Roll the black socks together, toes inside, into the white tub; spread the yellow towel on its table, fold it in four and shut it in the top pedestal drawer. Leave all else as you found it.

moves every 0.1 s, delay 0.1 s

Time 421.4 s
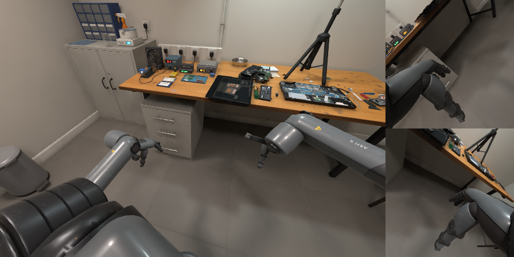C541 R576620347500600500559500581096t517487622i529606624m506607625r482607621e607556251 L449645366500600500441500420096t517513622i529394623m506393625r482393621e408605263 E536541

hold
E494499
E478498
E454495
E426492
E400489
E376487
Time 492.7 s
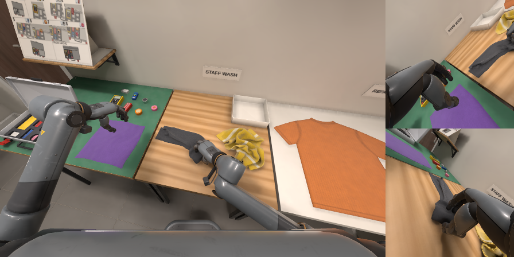C552 R510651330486596525454471584030t518528622i526572624m506576624r485575621e592612236 L425613347504599509452510413044t516483623i526423625m506423624r485423621e397604243 E500553

R499501502i499486497m500490498r501492500
Rt501509497m500492499r501493500
R499502502t501509496i499488497m500492499r501494500
R499503503t501510496i499488497m500493499r500494500
R499503503t501513495i499487496m500493499
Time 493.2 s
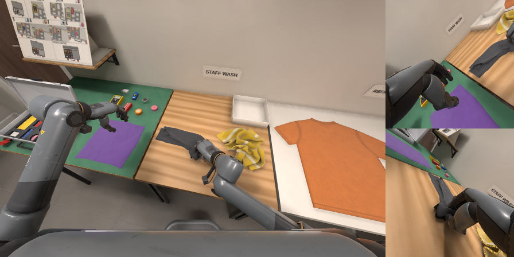C552 R509652332485595526454470584001t519545618i525562623m506564622r486565621e591612237 L425613347505599509452510413044t516483623i526423625m506423624r485423621e397604243 E500553

R499503502t502514494i499486496m500492499r500496500
R500504502t502515493i499485495m500492498r500497500
R500504503t502516493i499484495m500492498r500497500
R499505503t502517492i499484494m500492497r500497500
R499505503t502518492i499483494m500491497r500497500
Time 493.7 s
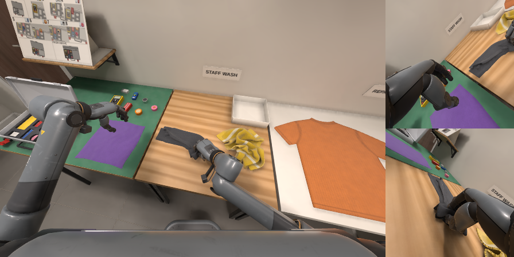C552 R509652334485595527454469584000t519544619i525560624m506562623r486559621e590613238 L425613347505599509452510413044t516483623i526423625m506423624r485423621e397604243 E500553

R500505503
R500505502
Rt502519491m500491497r500499500
Ri499482493r500499500
hold
Rt502520491r500498500
Rm500490497
hold
R501505501498500498500t502520490i498481493m500490496
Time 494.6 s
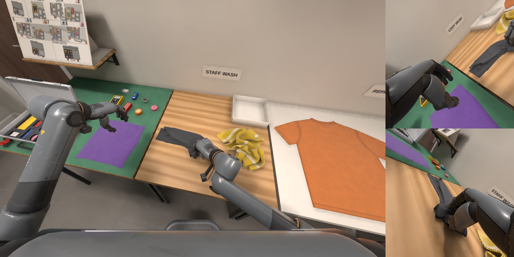C552 R508652334485595527454469583000t519544620i525561624m506561624r487556621e590613239 L425613347505599509452510413044t516483623i526423625m506423624r485423621e397604243 E500553

R500498503494499496500m500490496
R499491504489497493500t502521490
R498485506486496491500i498480492m500489496r500499499
R497481505485495491500t502522489r500498500e504488549
R496482504485494491500r500498500
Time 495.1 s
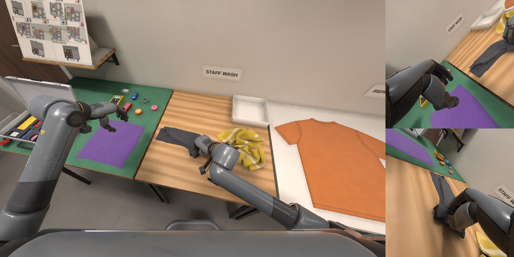C552 R508647335494599511448488585000t519544620i525560625m506560625r487555621e593609255 L425613347505600509452510413044t516483623i526423625m506423624r485423621e397604243 E500553

R495485505485494490500i498480492m500489495
R494491507486494490500
R493497508486493490500t502523488
R491500509486493489500m500489495
R491502510487493489500
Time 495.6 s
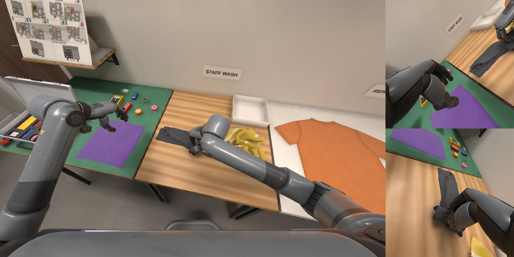C552 R506643337511598486440518578000t519543621i525560625m506560625r487553621e588605274 L425613347504600509452510413044t516483623i526423625m506423624r485423621e397604243 E500553

R490503510488493489500
R489505510488493489500m500489495
R488507513488494489500r500499500
R487508515488495489500t503524488i498480492
R486509514489495489500
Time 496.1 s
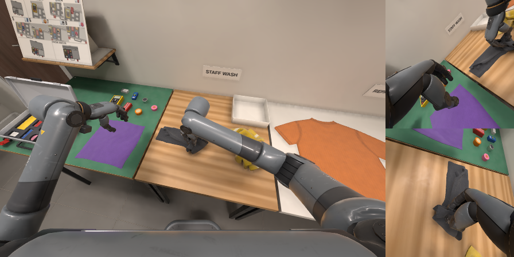C552 R501645343535588466438548562000t518543621i525559625m506560625r487553621e572598292 L425613347504600509452510413044t516483623i526423625m506423624r485423621e397604243 E500553

R488508512491496490500m500489495
R493505507495498494500i498480491m500489495
hold
hold
hold
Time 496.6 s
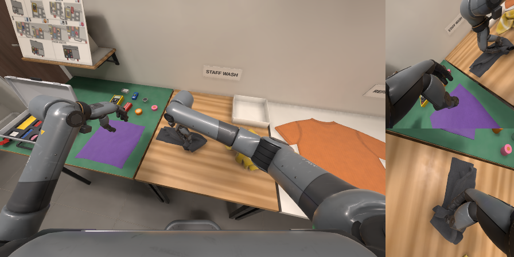C552 R497647347549576457443565550000t519543621i525559625m506559625r487552621e557592300 L425613347505600509452510413044t516483623i526423625m506423624r485423621e397604243 E500553

hold
hold
hold
hold
hold
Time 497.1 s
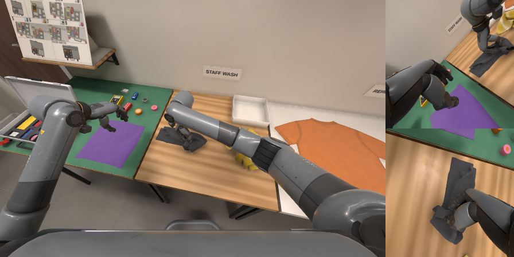C552 R497648347548577457443564551000t519543621i525559625m506559625r487552621e558592300 L425613347505600509452510413044t516483623i526423625m506423624r485423621e397604243 E500553

hold
hold
R496501503500497500500
R492501505500494500500
R489502506500493500500
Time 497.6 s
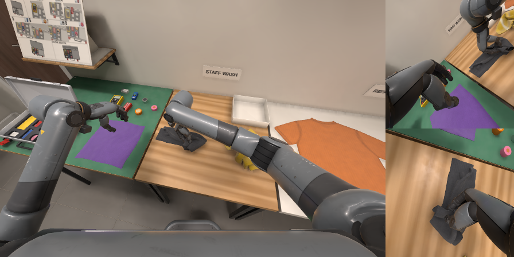C552 R496648348549577459441564549000t519543621i525559625m506559625r487552621e556591300 L425613347505600509452510413044t516483623i526423625m506423624r485423621e397604243 E500553

R490502505500494500500
R494501503t501518492i499485494m500491496r500501500
R499500501500499500500t499503499i500494498m500497499r499506500
Rt498491502i500502500m500502500r499508499
Rt498489503i500503500m500503500r499508500
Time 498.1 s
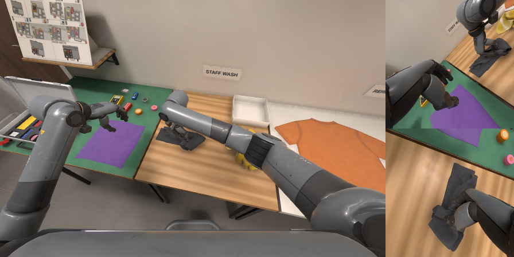C552 R493648350552576462438565545002t518540622i525559625m506559625r487557621e551589302 L425613347505600509452510413044t516483623i526423625m506423624r485423621e397604243 E500553

R500499499t498489502
Rt499494501i500502500
Rt500499500
Rt501499500i500502500m500501500r500502500
Rt501498500i500503500m500503500r500504500
R501499500t500498500
hold
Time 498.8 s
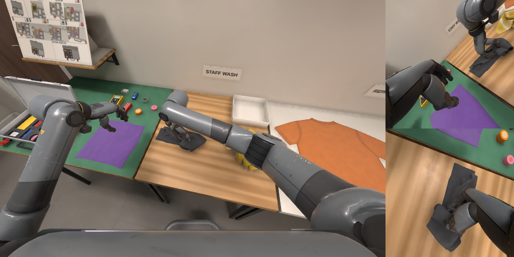C552 R493648350552576462438564545017t517530624i525564625m506564625r486564621e552589302 L425613347505600509452510413044t516483623i526423625m506423624r485423621e397604243 E500553

Rt500499500i500501500m500501500r500501500
Rt500496500i500504500m500503500r500503500
hold
Rt500497500
hold
hold
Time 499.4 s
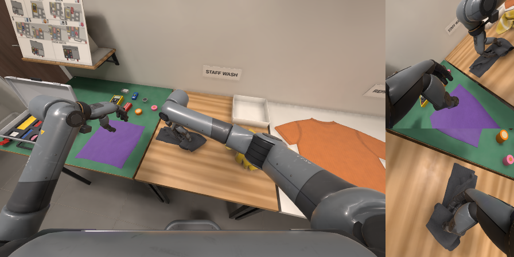C552 R493648350552576462438565545026t517525624i525568625m506567625r486568621e552589302 L425613347505600509452510413044t516483623i526423625m506423624r485423621e397604243 E500553

R499499501
R492496505
R486492509501500501500t500499500i500501500m500502500r500502500
R486488509503500505500t500498500i500502500m500503500r500503500
R491485507506500508500i500501500m500502500r500502500
R497486503508500511500t500495500i500504500m500504500r500504500
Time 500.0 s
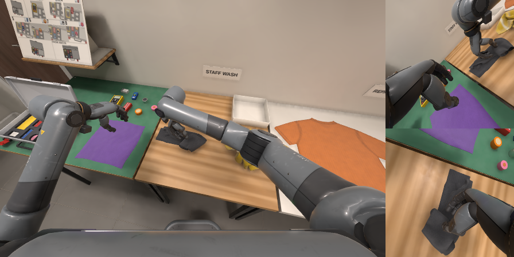C552 R488645353550579464436562546028t517525624i526569625m506569625r485570621e549587303 L425613347505600509452510413044t516483623i526423625m506423624r485423621e398604243 E500553

R502487499509500512500t500498500i500501500m500501500r500501500
R505487497509500513500t500494500i501506500m500506500r499506500
R504487497509500513500t500499500i500501500m500501500r500501500
R504488497508500512500t500494500i501506500m500506500r499506500
R504488497508500512500t500499500i500501500m500501500r500501500
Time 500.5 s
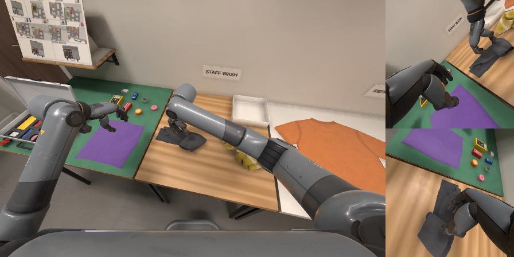C552 R488637353528594480424535555038t517520624i526574625m506574625r485575621e565594297 L425613347505600509452510413044t516483623i526423625m506423624r485423621e397604243 E500553

R504489497508500512500t500494500i501506500m500506500r499506500
R504490498507500510500t500494500i501506500m500506500r500505500
R502494499504500506500
hold
Rr500501500
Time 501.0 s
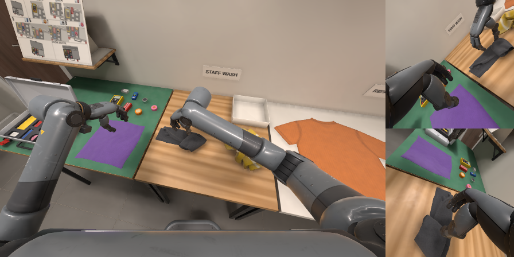C552 R489632353512599491420515558052t516513624i527581625m506581625r484581621e573598291 L425613347505600509452510413044t516483623i526423625m506423624r485423621e397604243 E500553

hold
R502500499501500500500t500499500r500501500
R508502497504501504500
R514504494507503509500t500499500i500501500m500501500r500501500e524510477
R517505491509504511500r500501500
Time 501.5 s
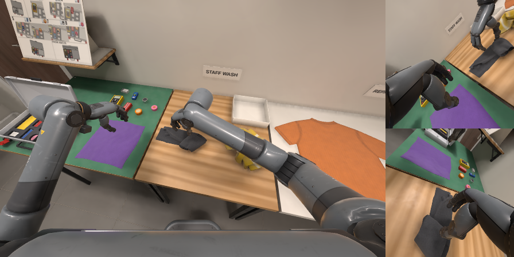C552 R490633352510599494420511559054t516511624i527582625m506582625r484582621e575599289 L425613347505600509452510413044t516483623i526423625m506423624r485423621e397604243 E500553

R518505490510504512500t500499500i500501500m500501500r500502500
R518506491510503512500i500501500
R518506491510503512500t500498500i500501500m500501500
R518506491510504512500
R518506491509504512500i500501500m500502500r500501500
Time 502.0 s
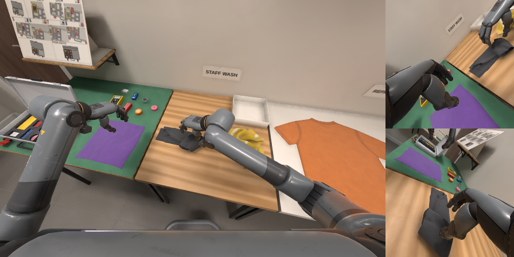C552 R499636348488598512425483563056t516510624i527583625m506583625r484584621e589606269 L425613347505600509452510413044t516483623i526423625m506423624r485423621e397604243 E500553

R517509492509504511500i500501500
R515514493509503510500
R510519495507502508500
R504523499504502504500
R500523502501501502500
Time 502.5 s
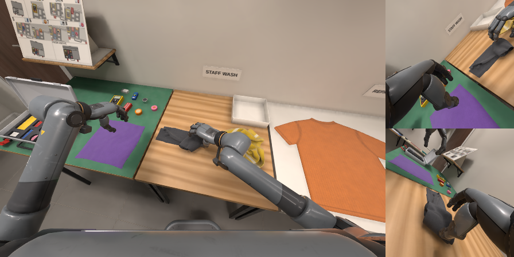C552 R506641345470591529434458563059t516509624i527584625m506585625r484585621e595610249 L425613347505600509452510413044t516483623i526423625m506423624r485423621e397604243 E500553

R497521503t501502500i500498500m500497500r500497500
R498514503t501503500m500498500r501494500
R498506501t501511499i500494499m500496499
R498506502t501522497i499488499m500493499r500495500
R497505503t503532493i499481497m500488498r500496500
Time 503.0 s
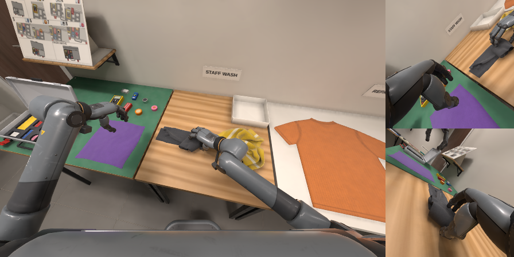C552 R506649346469590530436457563048t517516623i527580624m506582624r485579621e592611249 L425613347504599509452510413044t516483623i526423625m506423624r485423621e397604243 E500553

R497502503t503529492i498481497m500487498r501493500
R498501501t502518494i499486497m500488498r501491500
R498501501t500504499i499493499m500492499r501489500
Rt500498502i500495500m500496501
R498501502t499496502i500497500r501494500
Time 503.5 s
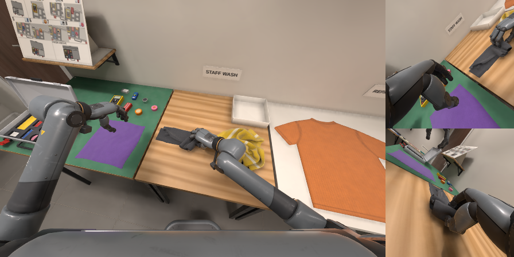C552 R504651347469590530436456563010t518540619i525565623m506567623r486568621e590612249 L425613347505600509452510413044t516483623i526423625m506423624r485423621e397604243 E500553

R498501502i500497500m500497501r500496500
R498501502t500499501m500497500r500496500
R498501502t500501500i500497499
R498501502t501509497i499493498m500495498r500497500
R498501502t502516495i499489497m500494498
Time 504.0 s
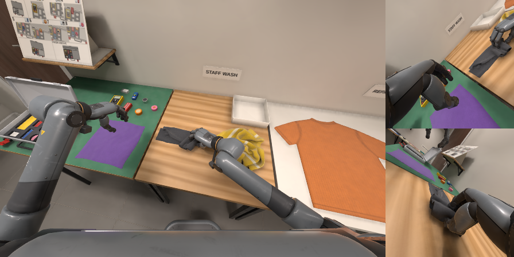C552 R503651348469590530436456563012t517535621i525563623m506565624r486562621e589612250 L425613347505600509452510413044t516483623i526423625m506423624r485423621e397604243 E500553

R498501502t503523490i499486495m500492497
R498501502t503523490i499485495m500492497r500498499
R498502502i499484494m500491497
R498502502t503522490
R498501502t503523490i499483494m500490497r500498500
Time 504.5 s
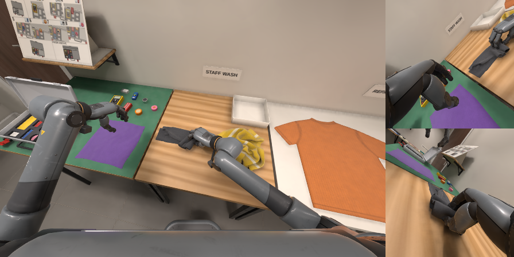C552 R502652349469590530436456563008t518539621i525562624m506564624r486560621e589613251 L425613347505600509452510413044t516483623i526423625m506423624r485423621e397604243 E500553

R498502502
Rm500489496r500497500
Rt503524489i498482493
hold
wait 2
R499495501496497495500
